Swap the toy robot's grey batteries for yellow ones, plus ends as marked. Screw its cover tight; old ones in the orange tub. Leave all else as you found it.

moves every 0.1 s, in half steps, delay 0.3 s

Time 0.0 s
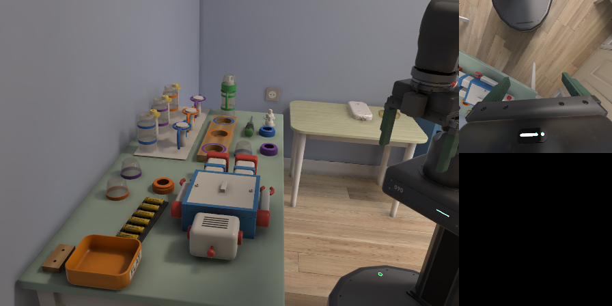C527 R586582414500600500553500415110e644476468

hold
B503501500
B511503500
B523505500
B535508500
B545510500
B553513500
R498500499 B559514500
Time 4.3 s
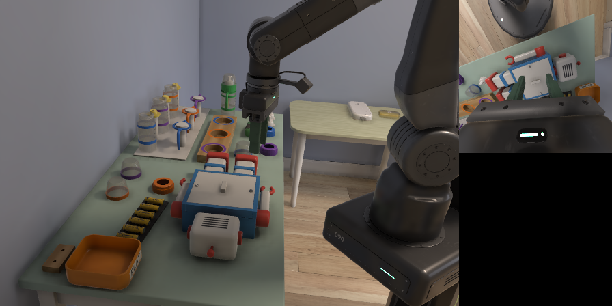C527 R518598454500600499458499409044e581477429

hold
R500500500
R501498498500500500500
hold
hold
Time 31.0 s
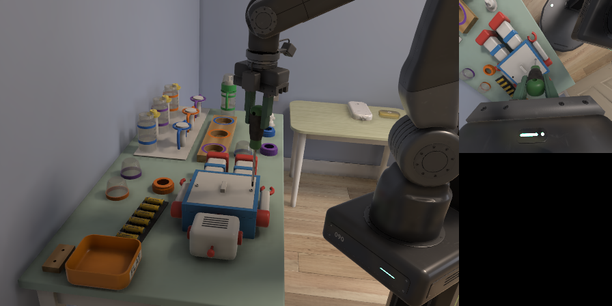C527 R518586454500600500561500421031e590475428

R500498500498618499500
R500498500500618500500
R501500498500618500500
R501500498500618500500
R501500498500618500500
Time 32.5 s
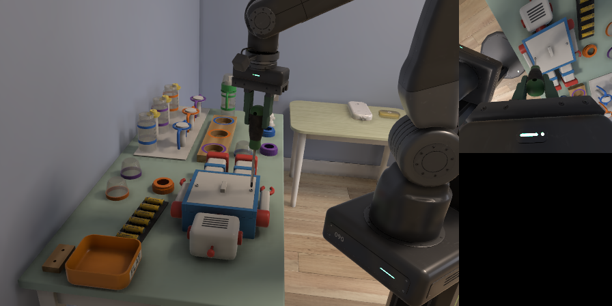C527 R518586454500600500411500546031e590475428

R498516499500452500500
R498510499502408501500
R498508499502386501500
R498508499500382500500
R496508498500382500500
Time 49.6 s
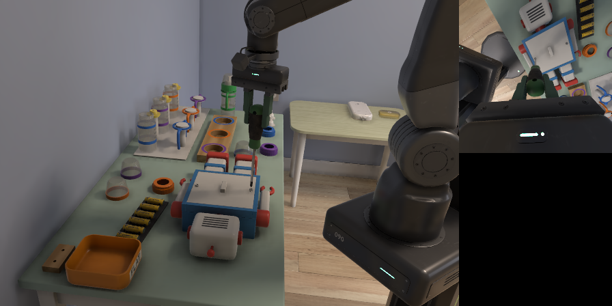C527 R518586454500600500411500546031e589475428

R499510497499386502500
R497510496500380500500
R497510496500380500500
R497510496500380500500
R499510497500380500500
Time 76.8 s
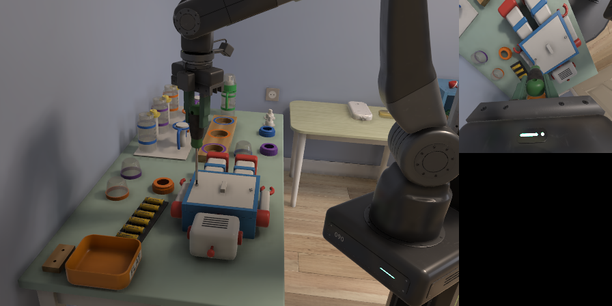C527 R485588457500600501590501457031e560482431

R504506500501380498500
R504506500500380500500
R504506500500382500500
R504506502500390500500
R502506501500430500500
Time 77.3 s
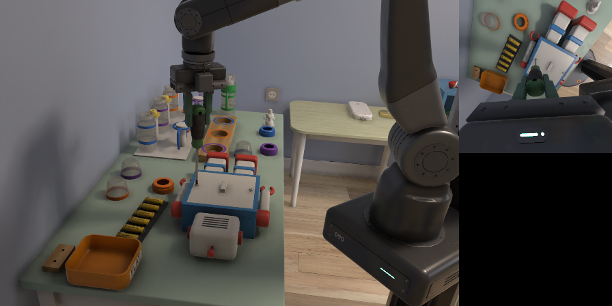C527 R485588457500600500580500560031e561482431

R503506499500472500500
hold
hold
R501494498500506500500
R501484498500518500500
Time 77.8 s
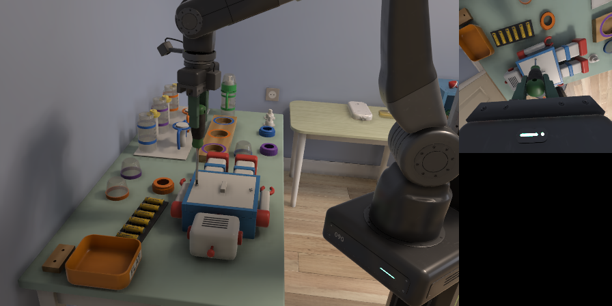C527 R485588457499600500538500592031e561482431

R502482501500552500500
R502490501500586500500
R502498501500606500500
R501498498500614500500
R503498499500618500500
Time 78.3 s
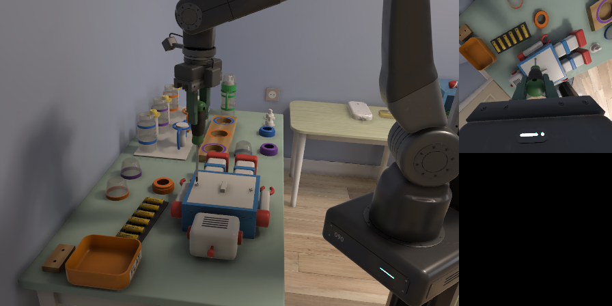C527 R485586457500600500568500573031e562482431

R503498499500618500500
R502498501500618500500
R500498500500618500500
R503500499500618500500
R503500499500618500500
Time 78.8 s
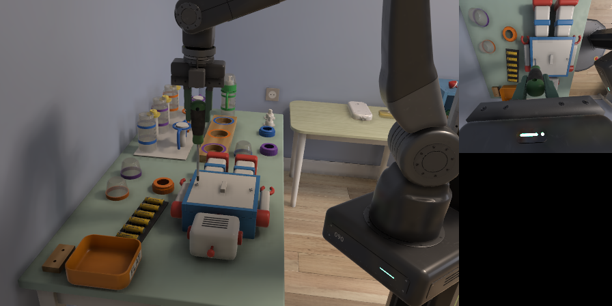C527 R485586457500600500597500475031e562482431

R503498499500618500500
R500498500498618499500
R500498500498618499500
R503498499500618500500
R503498499500618500500
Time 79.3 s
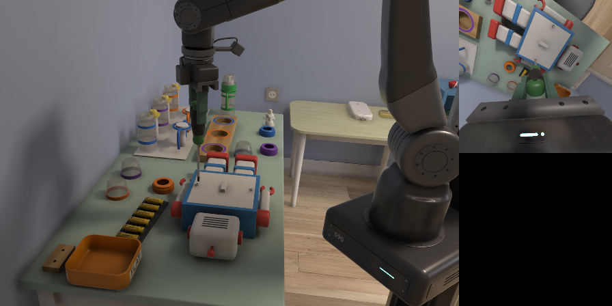C527 R485586457501600500523500403031e561482431

R501498498500618500500
R501498498500618500500
R501498498500618500500
R503498499500618500500
R503498499500618500500
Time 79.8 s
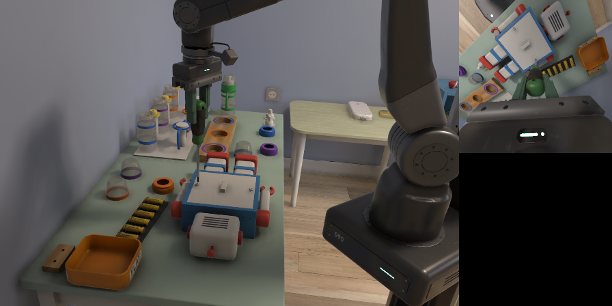C527 R485586457500600499425500434031e561482432

R503498499500618500500
R503498499500610500500
R503498499500570500500
R503498499502526501500
hold
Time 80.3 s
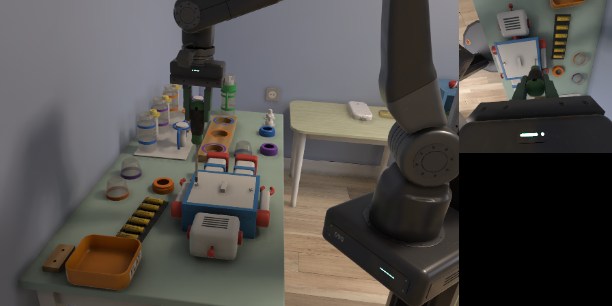C527 R485586457500600499406500534031e562482432

R501498498500500500500
hold
R503500499
R504508500
R504514500500494500500
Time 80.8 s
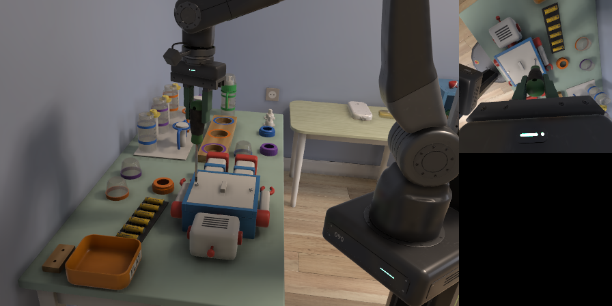C527 R485586457500600500410500545031e562482431

R501514498500452500500
R498510499501408498500
R499506497500386500500
R499506497500382500500
R499506497500382500500
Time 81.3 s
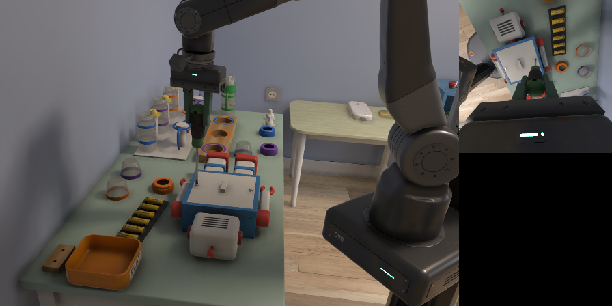C527 R485588458500600500401500512031e560482432

R499506497498382499500
R501506498498382499500
R502506496500382500500
R502506496500380500500
R502506496500380500500
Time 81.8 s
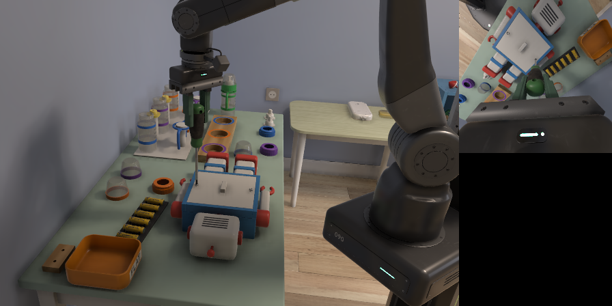C527 R484588458500600500442500418031e560483432

R502506496498382499500
R502506496500382500500
R504506497500380500500
R504506497500380500500
R504506497500382500500
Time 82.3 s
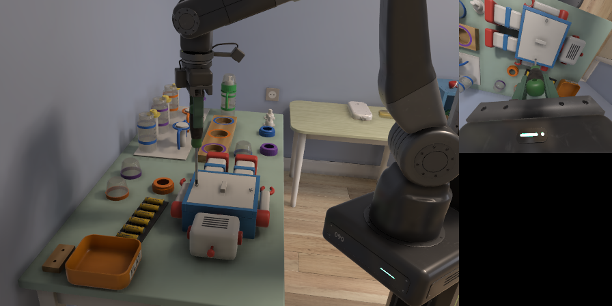C527 R484588457500600500545500411031e560482431

R504506497500382500500
R503506499500382500500
R503506499500382500500
R504506500500380500500
R504506500500380500500
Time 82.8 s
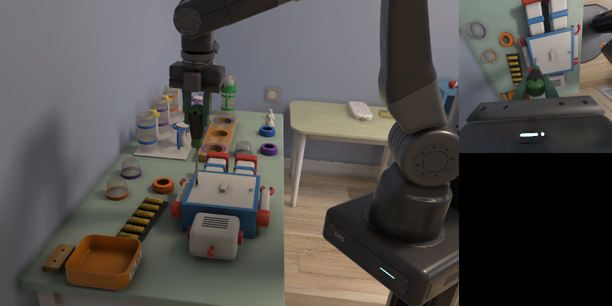C527 R485588457500600500600500498031e560482431

R504506500500382500500
R502506501500390500500
R502506501500430500500
R503506499500472500500
hold
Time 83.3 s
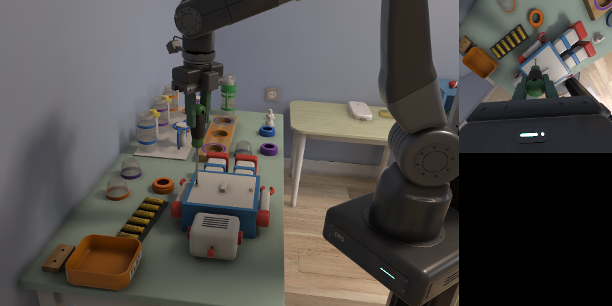C527 R485588457500600500550500587031e561482431

R501506498
R500504500500502500500
R500494500500506500500
R503484499500518500500
R503484499500552500500
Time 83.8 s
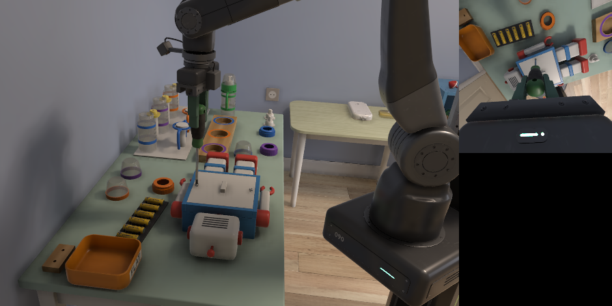C527 R485588457500600500539500592031e561482431

R503492499500586500500
R500498500500606500500
R500498500500614500500
R503498499500616500500
R503498499500618500500
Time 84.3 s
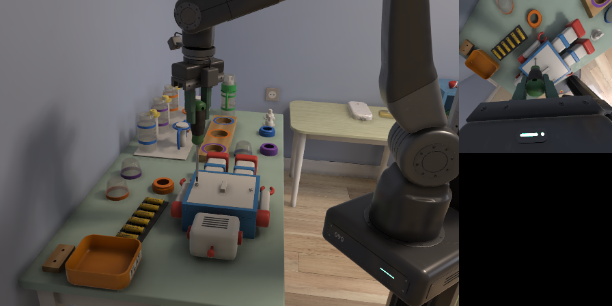C527 R485586457500600500582500557031e562482431

R503498499500618500500
R502498501500618500500
R503498499500618500500
R501498498500618500500
R501498498500618500500
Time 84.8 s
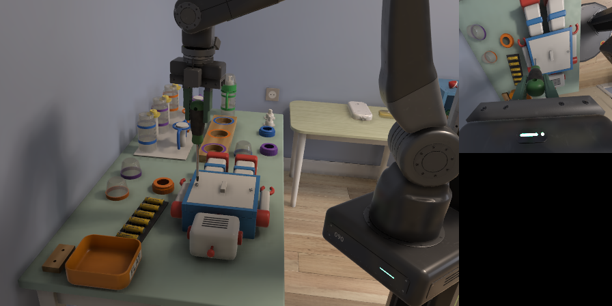C527 R485586457500600500589500454031e562482431

R502498501500618500500
R502498501500618500500
R503498499500618500500
R503498499500618500500
R503498499500618500500
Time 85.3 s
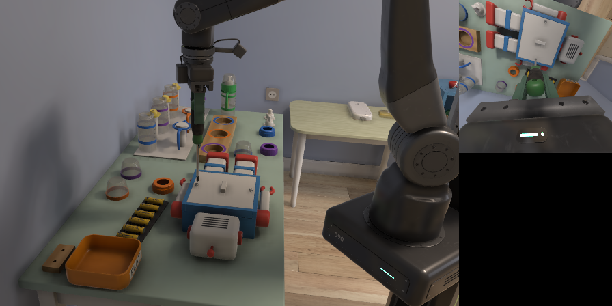C527 R485586457500600500501500400031e562482431

R501498498500618500500
R501498498500618500500
R503498499500618500500
R503500499500618500500
R503500499500620500500
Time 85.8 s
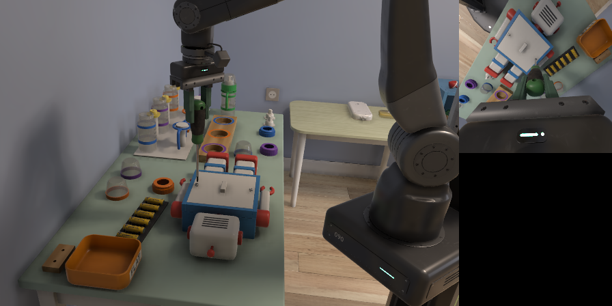C527 R485586457501600500412501452031e561482431

R501498498499612502500
R501498498499570502500
R503498499500526500500
hold
hold
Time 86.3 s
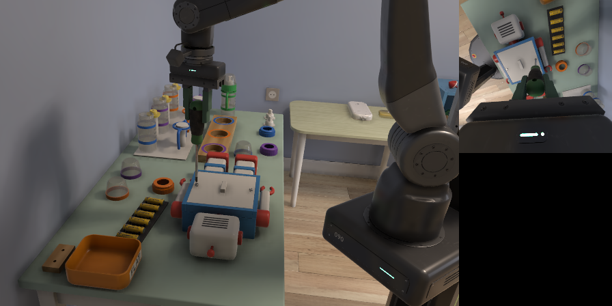C527 R485586457500600499410500544031e561482432

R503506499
R502514501502492501500
R501514498502452501500
R502508496502408501500
R501506498500386500500
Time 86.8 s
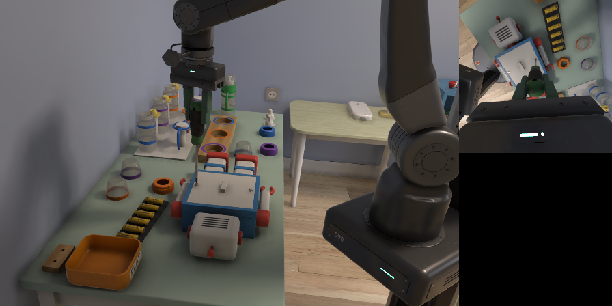C527 R485588458500600500410500544031e561482432

R499506497500382500500
R499506497500382500500
R499506497499380502500
R501506498497380501500
R500506496498380499500
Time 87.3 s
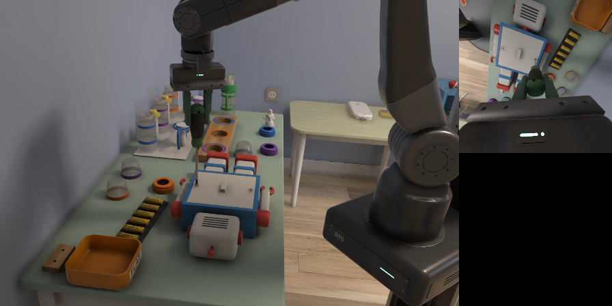C527 R485588457500600501413501451031e560482431

R500506496500380500500
R502506496497382501500
R502506496497382501500
R503506495498380499500
R503506495500380500500
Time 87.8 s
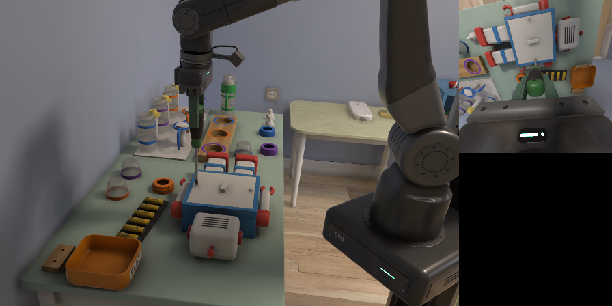C527 R484588457500600500503500400031e560482431

R505506496498382499500
R505506498498382499500
R505504498498380499500
R505504498498380499500
R505504498500380500500
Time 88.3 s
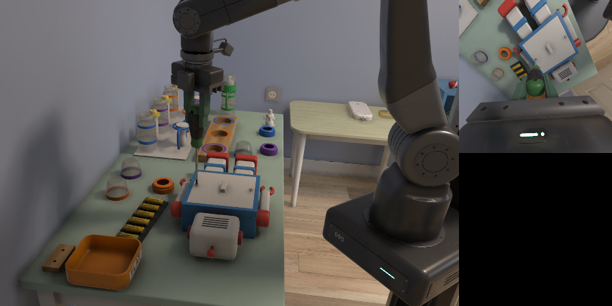C527 R484588457500600500590500456031e560482431

R505504498500382500500
R504504500501382498500
R503504499501380498500
R503504499501388498500
R503504499498430499500
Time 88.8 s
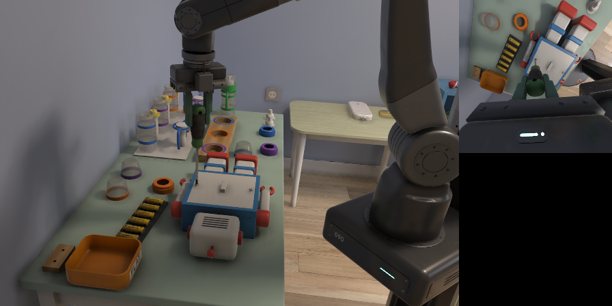C527 R485588457500600500580500560031e561482431

R504504500498474499500
hold
R503504499
R503504499501500498508
R503498499
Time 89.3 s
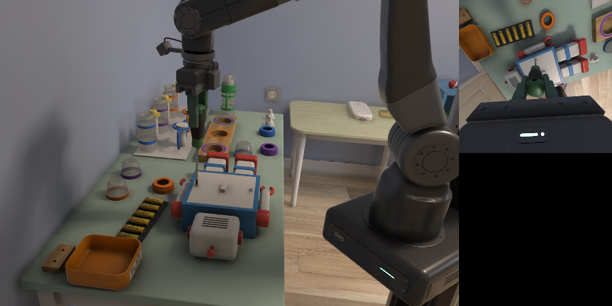C527 R485588457500600500539500592031e561482431

R503494499500500500500
R503488499
R503486499
R503486499
R502484501500504500500
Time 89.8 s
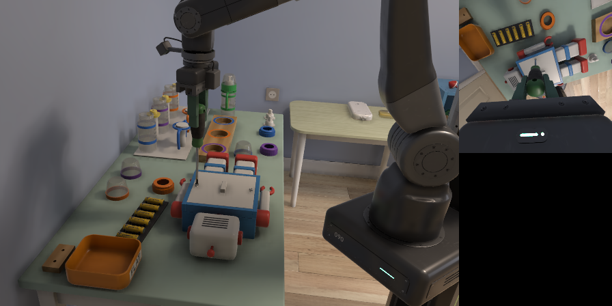C527 R485587457500600500538500592031e561482431

R507464513500518500500
R510448528500536500500
R515458549500562500500
R520480565500582500500
R521492572500592500500
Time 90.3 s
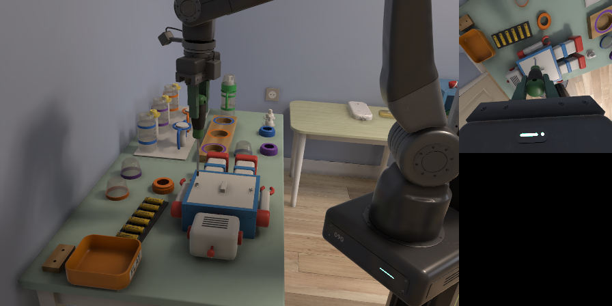C527 R486580460500600500551500586031e565481432

R523494573501594498500
R523494573501594498500
R523492573502594501500
R523492573502594501500
R522494570500594500500
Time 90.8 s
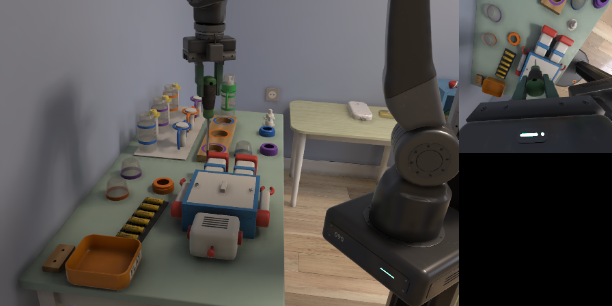C527 R491577479501600499598500522031e565481438

R521494572500592500500
R521492572501592498500
R523492573501594498500
R521494572500594500500
R523494573502594501500
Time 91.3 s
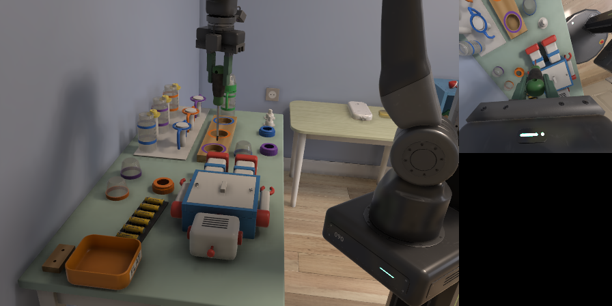C527 R497575498500600499580500440031e564482445

R524494576502594501500
R525498585503594504500
R526500597506592505500
R528508611511586510500
R531512622516580513500
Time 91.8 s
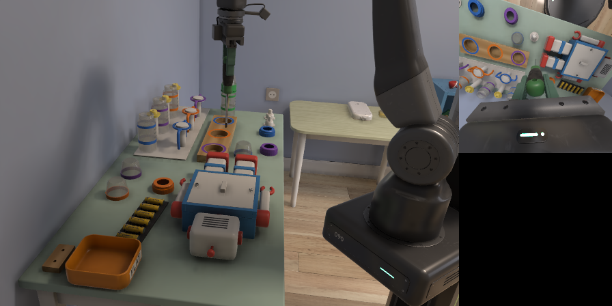C527 R502574519498600500505500400031e563485454

R534516629519574515500
R534516629521570516500
R535518627521568516500
R534518629519566515500
R536516629519566515500
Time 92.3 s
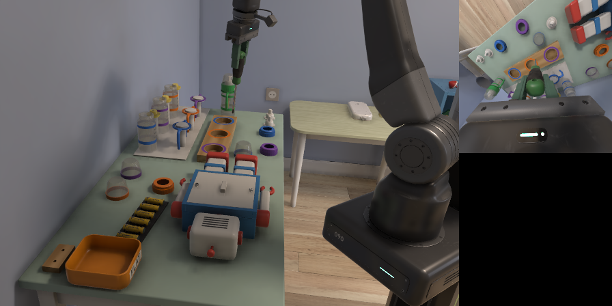C527 R511578552493598517437508423031e562490467

R536516629522568514500
R538516626522568514500
R535522622522566514500
R531540604520558513500
R525564578518546509500
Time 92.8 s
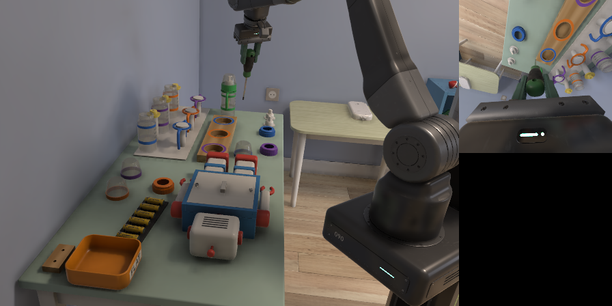C527 R520583587497593538403507476031e559501484

R513582540515526506500
R503594511512510502500
R497596489
R495594479500500500500
R494584461486500502500
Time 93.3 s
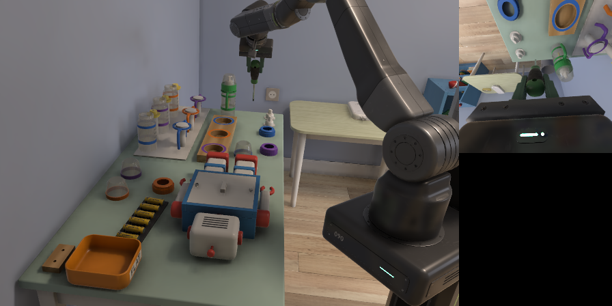C527 R526601605506586550401500512031e555513497

R492572442471500503500
R494568434464498504506
R492568437460498504500
R493570444460500504500
R495570454463500506500
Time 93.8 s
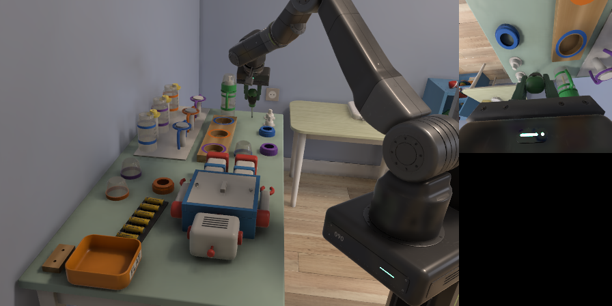C527 R525622594504593536401500512032e551519500

R497568467470500505500
R497562476476500503500
R497554480480500503500
R499544484485500503500
R500524491
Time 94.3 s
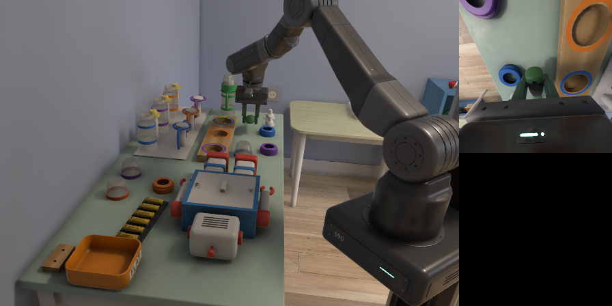C527 R523641583501600508401500512032e549530506

R500508496496500500500
hold
hold
R501498498500500500511
hold
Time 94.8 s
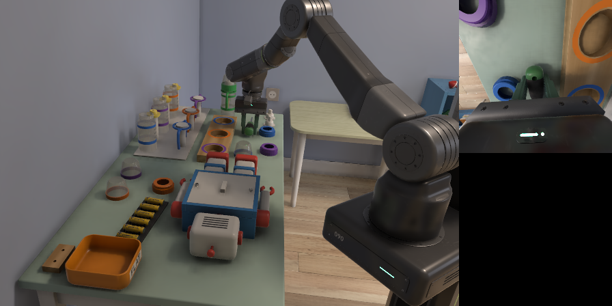C527 R523647582500600501401500512031e548535509

R499498497
hold
hold
hold
hold
hold
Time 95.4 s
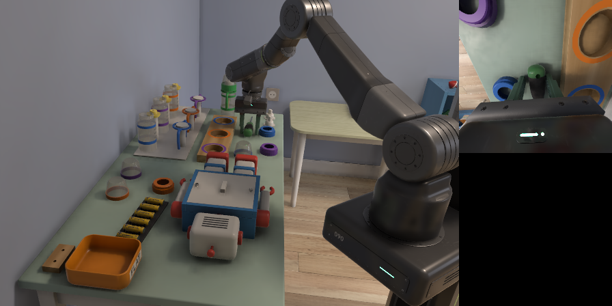C527 R523647582500600500401500512042e548535509

R499498497
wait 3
R499466497500500500478
R499432497500498500500
R499400493500496500500
R500390482500488500500
R499402450500466500500
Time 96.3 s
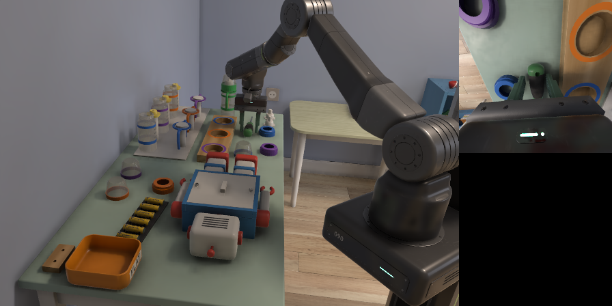C527 R523640581500600500401500511027e549531507

R496432417500444500500
R495464398500430500500
R495486393500426500500
R496496392500426500500
R496496392498426499500
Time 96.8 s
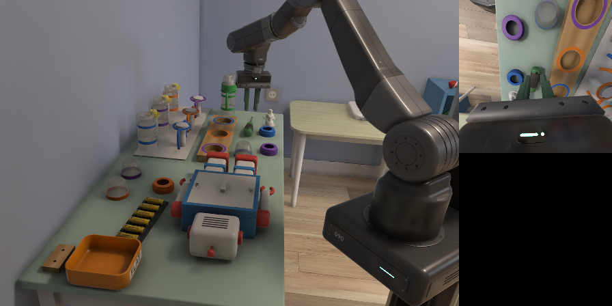C527 R522620566499600501403499474020e553511493

R497494393499426497500
R496496394500426500500
R495496393500426500500
R495496393500426500500
R496494392498426499500
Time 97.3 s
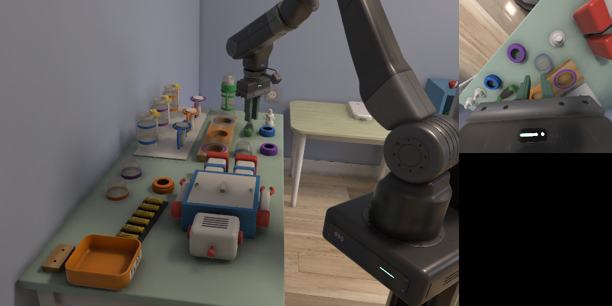C527 R521619538499600500442500419020e554498476

R497494393498426499500
R496496394500426500500
R496496394500426500500
R497496393498426499500
R496496392498426499500
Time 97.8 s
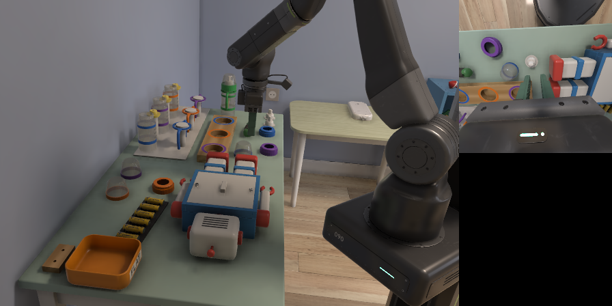C527 R520618510500600500507500400020e557490460

R495496393500426500500
R496494394499426502500
R496494394497426501500
R496496394498426499500
R496496394500428500500
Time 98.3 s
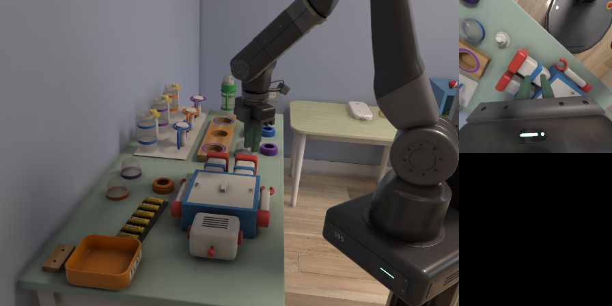C527 R518617481500600500569500427020e560484444

R497498402499432502500
R499510425499448502500
R499524450498466499500
R498520474498482499500
hold
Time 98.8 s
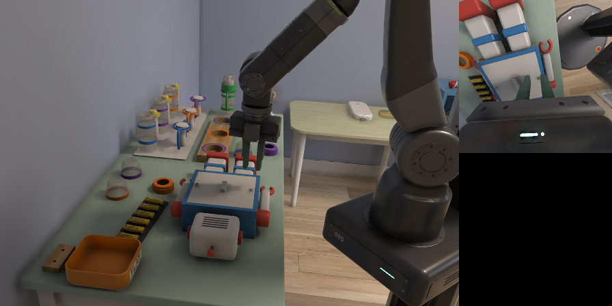C527 R518617456500600500598500481020e563481432

hold
R502498501
hold
hold
hold
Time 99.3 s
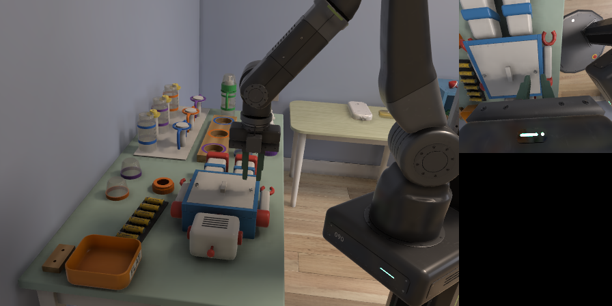C527 R517619453500600500599500489020e561482431

R502500501
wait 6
R503520499
R503538499502500501500
R502538501
R500528500
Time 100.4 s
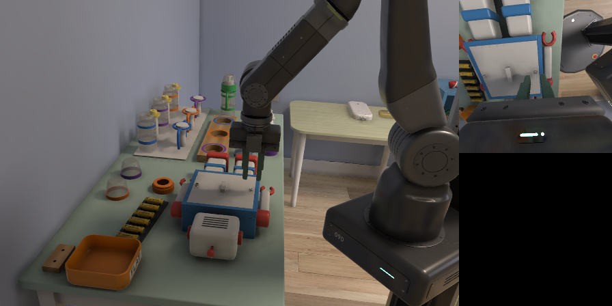C527 R517620453500600500599500489020e559483432

R503518499
R503512499
R503510499
R501510498
hold
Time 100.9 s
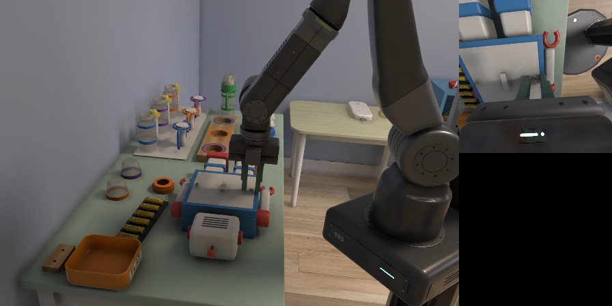C527 R518628453500600500599500489020e552486432

hold
R501502498500502500487
R501498498
R501496498
hold
R503498499500500500497
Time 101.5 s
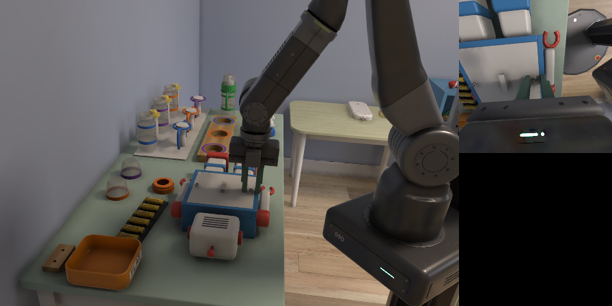C527 R518629453501600500599499488020e551486433

hold
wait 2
R500494500
R500490500
R503486499
R503486499
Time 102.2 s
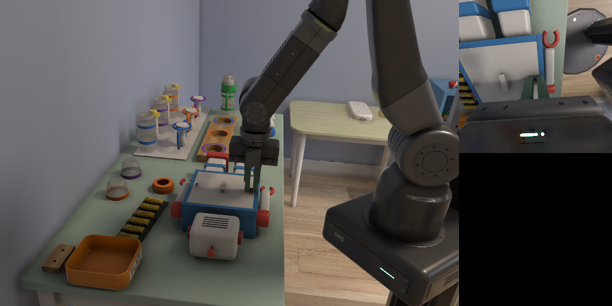C527 R517628453501600500599499488008e552486432

R501490498
hold
hold
hold
R486472493499506502500
